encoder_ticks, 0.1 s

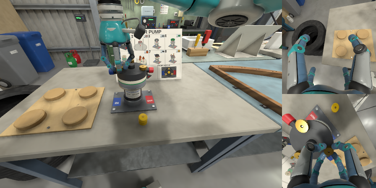R joints 68 27 -56 88 -109 101 170, 468 -83 186, 0 0 -100, 21 98 0, 23, tips 0 -18 122, 18 0 122, 0 19 123, -19 0 123. L joints 79 87 -82 140 -136 69 25, 451 313 284, 71 5 -71, 37 -88 30, 122, tips 0 68 123, 68 0 123, 0 -67 124, -68 0 123. Torso joints 533. Base. Head -23 39. Camera 155 -33 318, 72 -30 -63, -38 -92 0
2823,2353,1413,3051,812,3202,3985,23,0,-18,122,18,0,122,0,19,123,-19,0,123,2949,3033,1114,3645,504,2828,2335,122,0,68,123,68,0,123,0,-67,124,-68,0,123,533,0,0,2048,1791,2493

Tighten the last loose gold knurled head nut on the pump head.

2822,2353,1413,3052,812,3202,3983,30,0,-23,122,22,0,122,0,23,123,-23,0,123,2949,3033,1114,3646,504,2829,2335,123,0,68,124,68,0,123,0,-67,124,-67,0,124,533,0,0,2048,1790,2493
